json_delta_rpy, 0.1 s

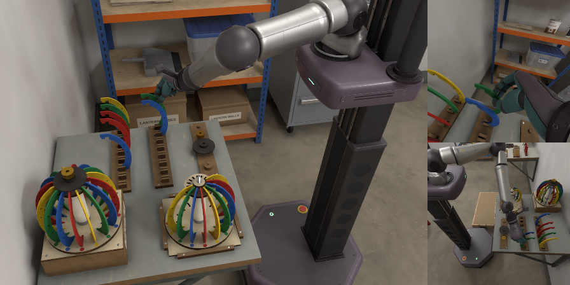R 551 -242 146, 50 -7 -86, -3 -100 6, 7, tips 15 36 124, 24 58 125, 6 58 125, -10 40 66, -22 40 59. Base. Camera 593 923 991, -15 -72 -67, -98 19 1

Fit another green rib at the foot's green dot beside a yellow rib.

{"arm": {"grip": 0.00, "thumb": {"thumb_x": 0.0, "thumb_y": 1.2, "thumb_z": 0.0}, "index": {"index_x": 0.0, "index_y": -1.2, "index_z": 0.1}, "middle": {"middle_x": 0.0, "middle_y": -1.3, "middle_z": 0.0}}}
